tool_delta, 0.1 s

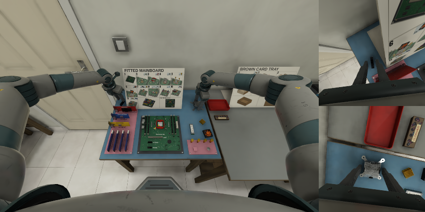R 294 699 559, 0 100 0, 7 0 -100, 79. L -294 667 584, 7 98 20, 94 0 -35, 29. Base. Head 0 52. Camera 723, 0 79 61, 100 0 0

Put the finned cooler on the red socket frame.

R500500500500500500460 L500500500
